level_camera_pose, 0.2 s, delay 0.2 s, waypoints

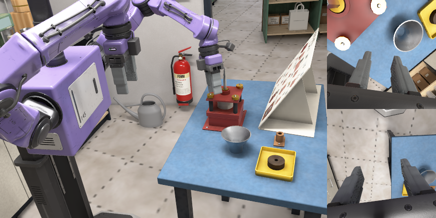R -132 342 750, 0 100 0, 22 0 98, 66. L 122 520 1008, 8 97 -24, 28 -25 -93, 36. Base. Camera 710, -6 50 87, 99 11 0
R467586438500600500522500598066 L531630502508597476528475407036 B500500500

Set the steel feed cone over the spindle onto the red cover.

R467585438500600500522500598066 L533638489525589463548455425036
